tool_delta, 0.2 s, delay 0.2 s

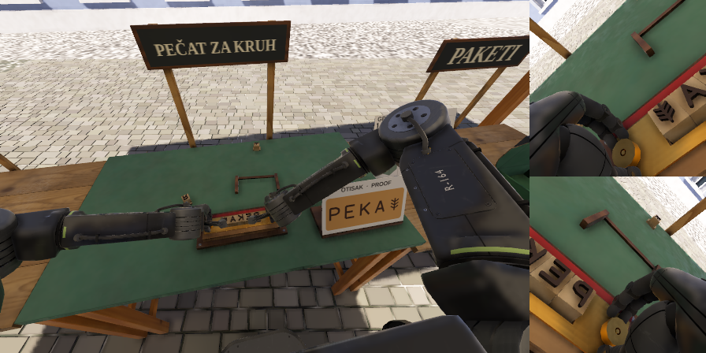R 21 566 354, 1 100 -2, -15 2 99, 28, tips 11 20 104, 20 60 106, 5 61 106, -8 34 51, -18 32 46. L -185 565 319, 1 100 -1, 22 -1 -98, 27, tips 13 -20 105, 20 -60 105, 5 -61 105, -8 -33 51, -18 -33 46. Base. Camera 612, 0 73 69, 100 0 0

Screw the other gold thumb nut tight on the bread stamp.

R496501501498500400479t502505500i500493499m500493500r500500504l500500504 L503500499502499400494t499495499i500504500m500499501r499500504l500500504 B500500500
